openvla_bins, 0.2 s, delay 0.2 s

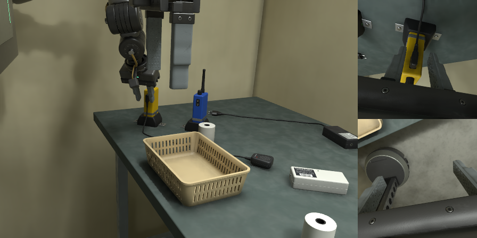R -19 -66 427, -4 94 33, 31 32 -89, 110. L -110 -70 1049, 9 68 73, -96 -13 25, 36. Base. Camera 387, 4 -94 -33

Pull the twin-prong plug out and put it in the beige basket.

128 128 128 128 128 128 255 128 128 128 128 128 128 83 128 128 128
